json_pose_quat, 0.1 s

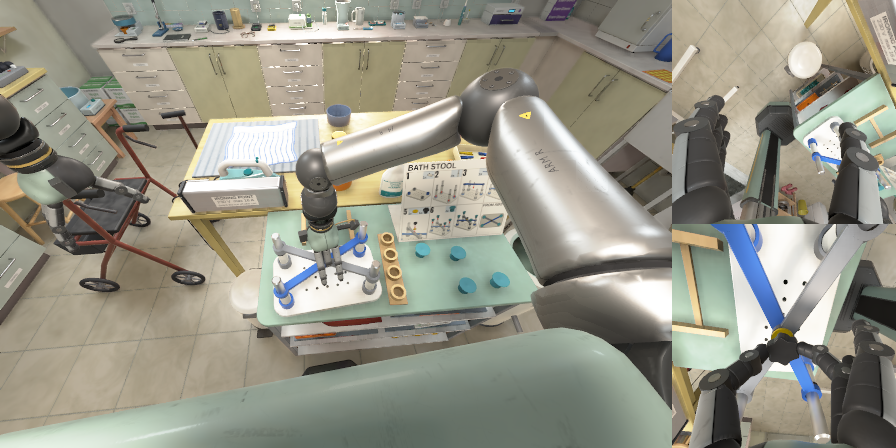R 459 -29 172, 0 0 -100, -99 -16 0, 29, tips 0 -25 144, 23 82 144, 0 21 146, -23 79 145. L 517 430 365, -1 0 -100, 65 -76 -1, 126, tips 0 76 145, 23 -74 147, 0 -74 147, -23 -74 147. Base. Camera 129 -9 764, 59 -10 -80, -16 -99 0
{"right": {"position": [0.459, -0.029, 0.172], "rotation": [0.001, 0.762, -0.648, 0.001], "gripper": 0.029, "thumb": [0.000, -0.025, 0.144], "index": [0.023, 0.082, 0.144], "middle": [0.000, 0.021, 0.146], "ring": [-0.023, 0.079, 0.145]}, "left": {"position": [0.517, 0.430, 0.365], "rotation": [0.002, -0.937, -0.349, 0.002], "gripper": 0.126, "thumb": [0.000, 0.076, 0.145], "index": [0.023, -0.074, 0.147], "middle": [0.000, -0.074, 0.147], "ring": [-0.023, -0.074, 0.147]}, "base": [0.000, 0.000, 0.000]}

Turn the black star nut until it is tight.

{"right": {"position": [0.460, -0.029, 0.172], "rotation": [-0.001, 0.582, -0.813, -0.001], "gripper": 0.014, "thumb": [0.000, 0.004, 0.131], "index": [0.023, 0.081, 0.144], "middle": [0.000, -0.021, 0.121]}, "left": {"position": [0.517, 0.429, 0.365]}, "base": [0.000, 0.000, -0.001]}
